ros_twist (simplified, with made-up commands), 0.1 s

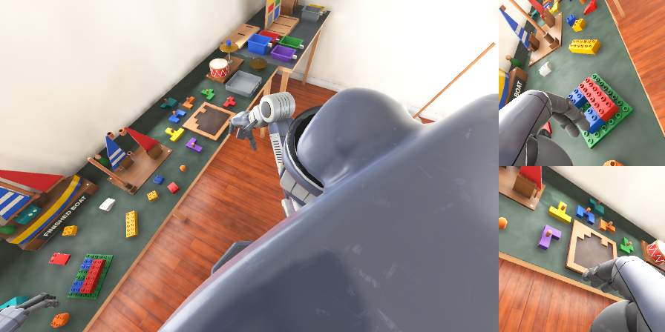R 379 -337 203, 0 0 -100, 100 0 0, 96, tips 15 -12 123, 21 106 124, 4 106 125, -13 107 122, -28 104 102. L 417 429 77, 2 -3 -100, -51 86 -3, 58, tips 15 -6 124, 24 -78 125, 6 -79 125, -10 -41 66, -21 -39 60. Base. Camera 78 -47 725, 34 -37 -87, -73 -68 0

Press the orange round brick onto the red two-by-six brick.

right_twist: {linear: {x: 0.000, y: 0.000, z: 0.000}, angular: {x: 0.00, y: 0.00, z: 0.00}}
right_gripper: {position: 0.096}
right_thumb: {thumb_x: 0.000, thumb_y: 0.000, thumb_z: 0.000}
right_index: {index_x: 0.000, index_y: 0.000, index_z: 0.000}
right_middle: {middle_x: 0.000, middle_y: 0.000, middle_z: 0.000}
right_ring: {ring_x: 0.000, ring_y: 0.000, ring_z: 0.000}
right_little: {little_x: 0.000, little_y: 0.000, little_z: 0.000}
left_twist: {linear: {x: -0.015, y: 0.013, z: -0.061}, angular: {x: 0.00, y: 0.00, z: 0.00}}
left_gripper: {position: 0.045}
left_thumb: {thumb_x: 0.001, thumb_y: -0.019, thumb_z: -0.001}
left_index: {index_x: 0.000, index_y: 0.000, index_z: 0.000}
left_middle: {middle_x: 0.000, middle_y: 0.022, middle_z: 0.000}
left_ring: {ring_x: 0.000, ring_y: 0.000, ring_z: 0.000}
left_little: {little_x: 0.000, little_y: 0.000, little_z: 0.000}
cmd_vel: {linear: {x: 0.000, y: 0.000}, angular: {z: 0.00}}
